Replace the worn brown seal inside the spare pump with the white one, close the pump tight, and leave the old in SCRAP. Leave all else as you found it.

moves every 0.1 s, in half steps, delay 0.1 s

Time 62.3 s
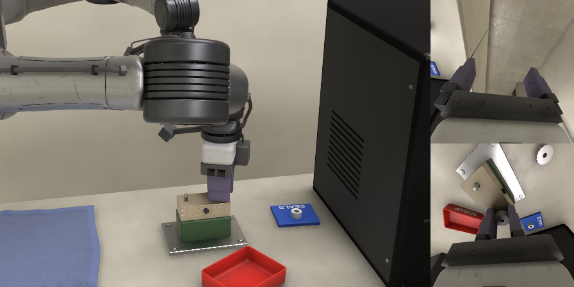C524 R504643507500600500508500600024e492564433 L481626586500600500477500597094e434578653

R500500500500388500500e500500500
R500500500500388500500
R500500500500390500500
R500500500500390500500e499496502
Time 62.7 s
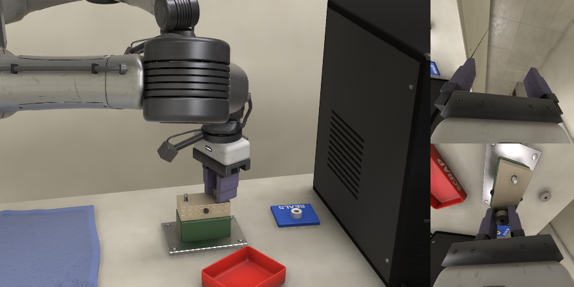C524 R504643507500600500431500573024e492565432 L481626586500600500477500597094e434578652

R500500500500388500500
R500500500500388500500
R500500500500390500500e500500500
R500500500500388500500
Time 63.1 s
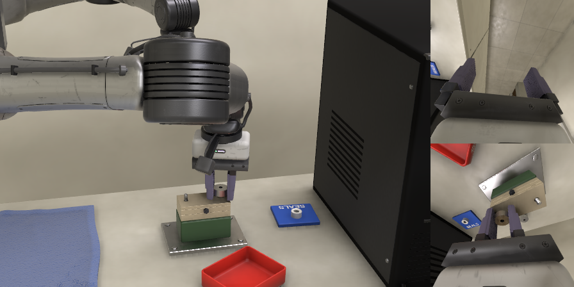C524 R504643507500600500400500498024e492565432 L481626586500600500477500597094e434578652

R500500500500388500500
R500500500500390500500e500500500
R500500500500388500500
R500498500500388500500
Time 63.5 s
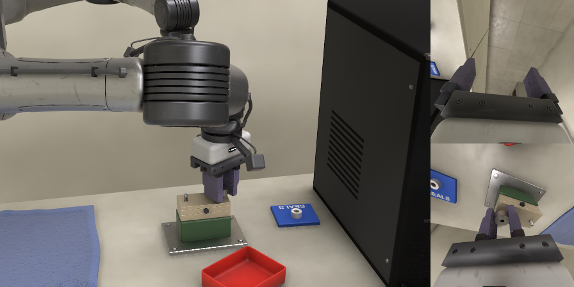C524 R504643507500600500434500425024e492565432 L481626586500600500477500597094e434578652

R500498500500390500500e500498500
R500498500500390500500
R500498500500388500500
R500498500500388500500e499496502
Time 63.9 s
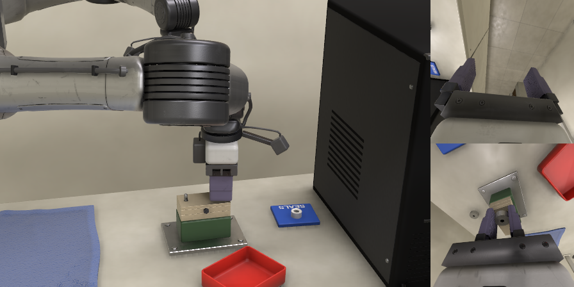C524 R504643507500600500511500401024e492565432 L481626586500600500477500597094e434578652

R500498500500390500500
R500498500500390500500
R500498500500398500510e500500500
R500498500500438500500
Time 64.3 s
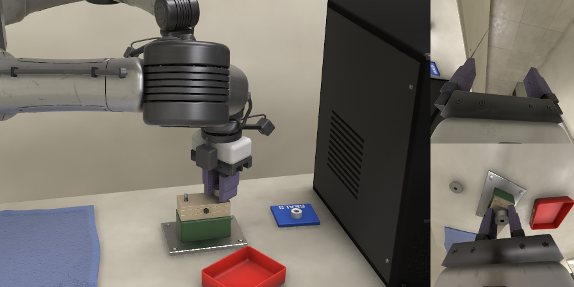C524 R504643507500600500581500442024e492566432 L481626586500600500477500597094e434578652

R500498500500488500500
R500500500500546500500
R500502500500590500500e500496500
R500500500500608500500
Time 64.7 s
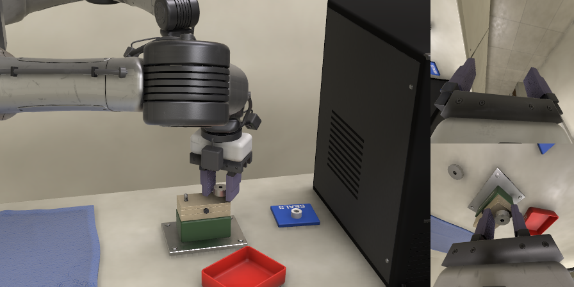C524 R504643507500600500588500452034e492566432 L481626586500600500477500597094e434578652

R500500500500610500500
R500500500500610500500e500500500
R500500500500612500500
R500500500500612500500e500496500
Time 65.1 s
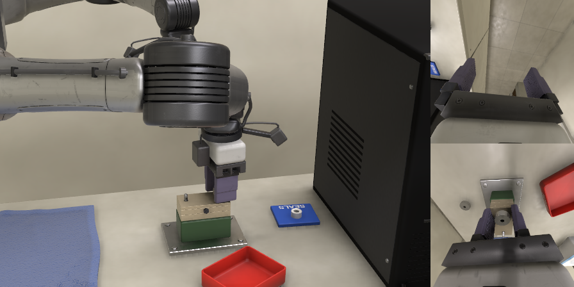C524 R504643507500600500526500403034e492565432 L481626586500600500477500597094e434578652

R500500500500610500500
R500500500500610500500
R500500500500610500500e500500500
R500500500500610500500
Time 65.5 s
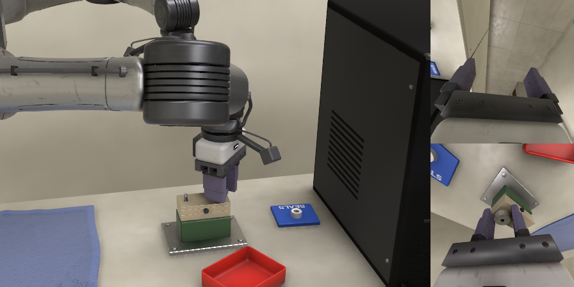C524 R504643507500600500446500416034e492565432 L481626586500600500477500597094e434578652

R500500500500610500500e499492502
R500500500500610500500
R500500500500610500500
R500500500500612500500e500498500
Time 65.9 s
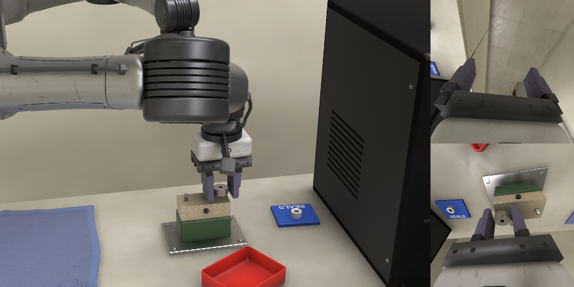C524 R504643507500600500402500483034e492565432 L481626586500600500477500597094e434578652

R500500500500612500500
R500498500500610500500
R500500500500610500500e500498500
R500500500500610500500
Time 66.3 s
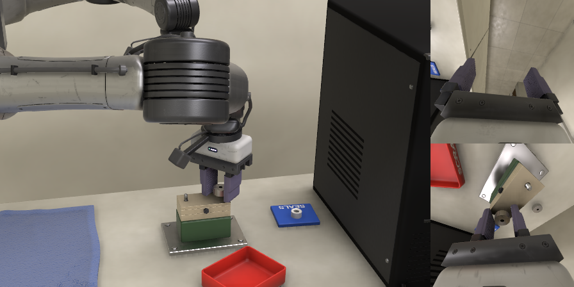C524 R504643507500600500421500562034e492565432 L481626586500600500477500597094e434578652

R502500501500610500500e501494504
R500500500500610500500
R500500500500610500500
R500500500500610500500e500500500
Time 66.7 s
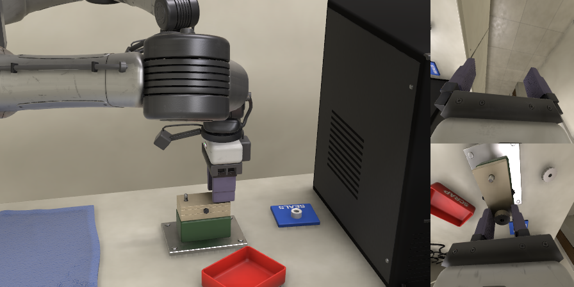C524 R504643507500600500492500600034e492564433 L481626586500600500477500597094e434578652

R500500500500610500486
R500500500500612500500e500498500
R500500500500604500500
R500500500500564500500
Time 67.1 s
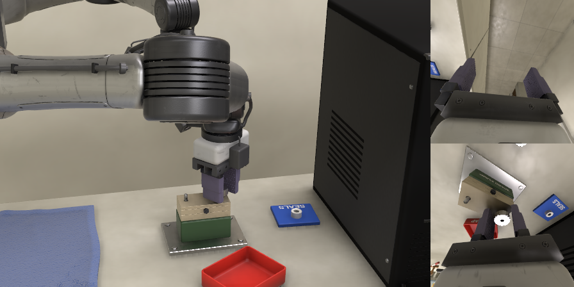C524 R504643507500600500568500573032e492564433 L481626586500600500477500597094e434578652

R500500500500524500500
hold
R500500500500500500494
hold
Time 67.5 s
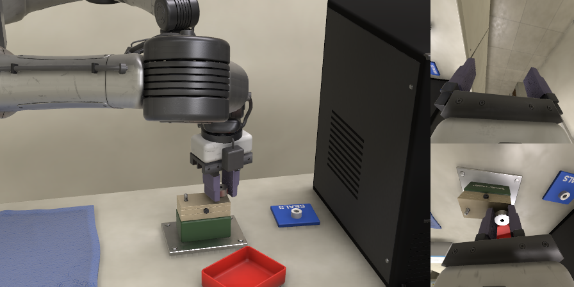C524 R504643507500600500586500550024e492564433 L481626586500600500477500597094e434578652

hold
R500500500500452500500e499492502
R500500500500406500500
R500500500500390500500
R500500500500390500500e500500500
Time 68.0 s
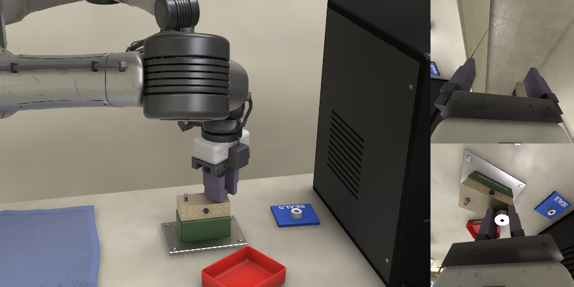C524 R504643507500600500556500583024e492564433 L481626586500600500477500597094e434578652

R500500500500388500500
R500500500500388500500
R500500500500388500500e500500500
R500500500500388500500
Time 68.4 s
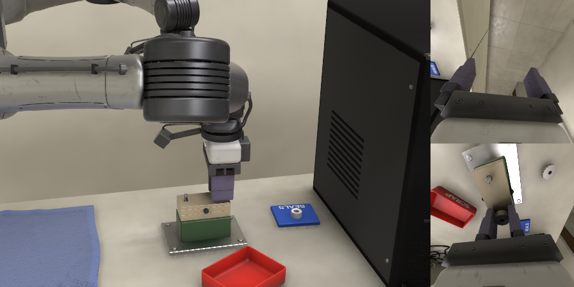C524 R504643507500600500477500597024e492564433 L481626586500600500477500597094e434578652

R500500500500388500500
R500500500500390500500e500500500
R500500500500390500500
R500500500500388500500
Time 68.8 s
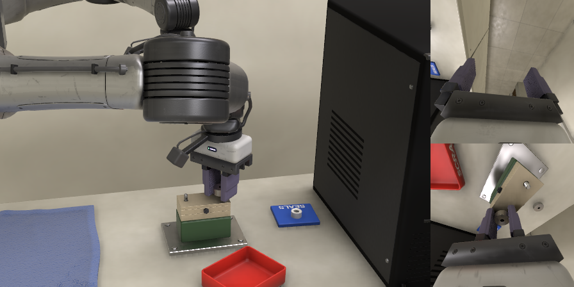C524 R504643507500600500412500548024e492565432 L481626586500600500477500597094e434578653

R500500500500388500500e500500500
R500500500500388500500
R500500500500390500500
R500500500500390500500e500500500
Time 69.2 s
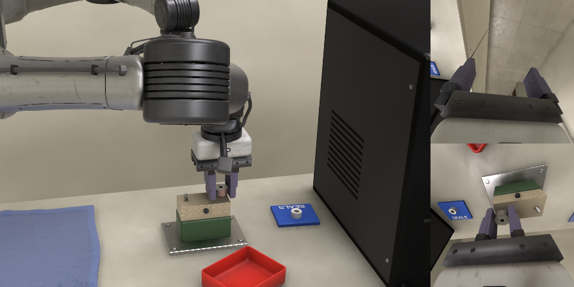C524 R504643507500600500406500467024e492565432 L481626586500600500477500597094e434578652

R500500500500388500500
R500500500500388500500e500500500
R500500500500390500500
R500500500500390500500e501498504
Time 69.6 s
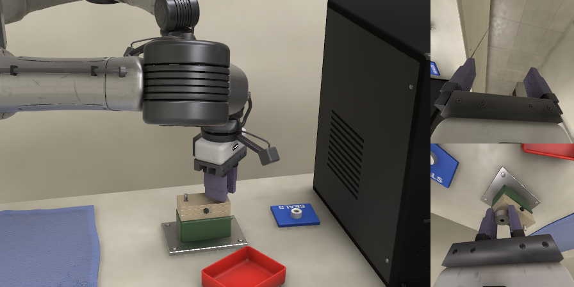C524 R504643507500600500461500408024e492565432 L481626586500600500477500597094e434578652

R500500500500388500500
R500500500500388500500
R500500500500388500500e500502500
R500500500500388500500
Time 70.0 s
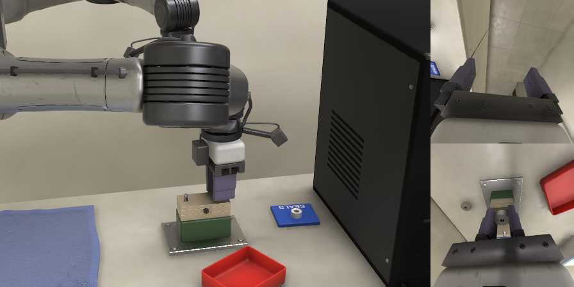C524 R504642507500600500542500409024e492565432 L481626586500600500477500597094e434578652

R500500500500390500500e499496502
R500500500500398500510
R500500500500438500500
R500500500500490500500
